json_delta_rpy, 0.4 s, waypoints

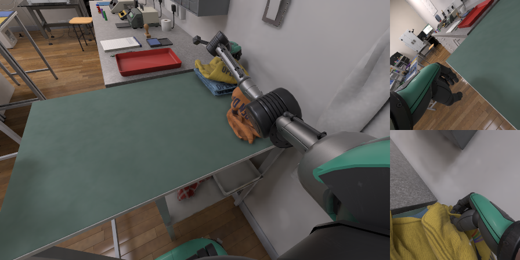R 729 -502 968, 23 -36 -90, 50 -76 43, 2, tips 17 43 122, 21 60 126, 4 59 125, -12 57 121, -28 59 109. L 498 331 978, 16 -6 -98, -93 32 -17, 27, tips 15 -26 125, 21 -67 125, 4 -68 125, -13 -68 121, -28 -70 109. Base. Head -25 42. Camera 125 -35 1303, 59 -31 -74, -42 -91 5

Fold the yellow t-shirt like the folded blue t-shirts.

{"right": {"position": {"x": -0.5, "y": 1.4, "z": 11.2}, "rotation": {"roll": 0.6, "pitch": 0.1, "yaw": 0.0}, "grip": 0.25, "thumb": {"thumb_x": -3.2, "thumb_y": -18.9, "thumb_z": 2.8}, "index": {"index_x": 0.3, "index_y": 3.3, "index_z": -0.4}, "middle": {"middle_x": 0.0, "middle_y": 4.5, "middle_z": -0.1}, "ring": {"ring_x": 0.0, "ring_y": 7.3, "ring_z": 0.2}, "little": {"little_x": 0.6, "little_y": 6.4, "little_z": 0.0}}, "left": {"position": {"x": 0.8, "y": -0.4, "z": -0.3}, "thumb": {"thumb_x": -0.1, "thumb_y": 0.3, "thumb_z": 0.2}, "index": {"index_x": 0.0, "index_y": 0.1, "index_z": 0.0}, "middle": {"middle_x": 0.0, "middle_y": 0.0, "middle_z": -0.1}, "ring": {"ring_x": 0.0, "ring_y": 0.6, "ring_z": 0.0}, "little": {"little_x": 0.2, "little_y": 0.5, "little_z": 0.1}}, "base": {"forward": 0.1, "left": -0.1, "turn_left": 0.0}}
